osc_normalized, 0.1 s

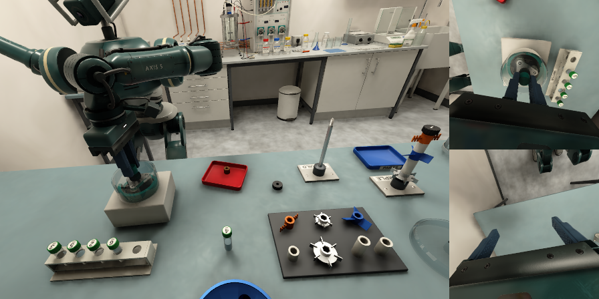R 349 -373 1084, 0 0 -100, 0 100 0, 110. L 553 192 918, 0 0 -100, 99 -11 0, 21. Base. Camera 916 417 1203, -82 -2 -57, 3 100 -7

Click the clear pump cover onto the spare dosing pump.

[0.000, 0.000, 0.000, 0.000, 0.000, 0.000, -1.00, -0.001, 0.000, -0.028, 0.000, 0.000, 0.000, 0.77, 0.000, 0.000, 0.000]
